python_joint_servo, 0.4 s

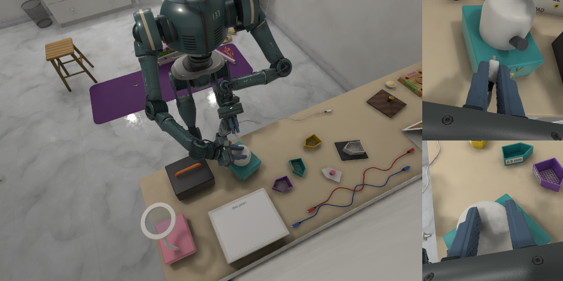R joints 44 13 -33 66 -97 71 -65, 574 -5 153, 10 85 -52, 99 -12 0, 30. L joints 44 24 -87 116 -12 -89 -95, 441 23 116, 84 -6 -55, -7 -100 0, 11. Torso joints 439. Base. Camera 935 -226 962, -49 13 -86, 34 94 -6
right.servo_j([0.771, 0.226, -0.568, 1.147, -1.697, 1.235, -1.130])
right.gripper.move(0.030)
left.servo_j([0.767, 0.416, -1.524, 2.031, -0.204, -1.547, -1.655])
left.gripper.move(0.011)
torso.move(0.439)
base.move(0.000, 0.000, 0.000)

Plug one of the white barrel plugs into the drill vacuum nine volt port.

right.servo_j([0.771, 0.227, -0.568, 1.149, -1.697, 1.235, -1.129])
left.servo_j([0.678, 0.133, -1.507, 1.789, -0.313, -1.833, -1.529])
left.gripper.move(0.000)
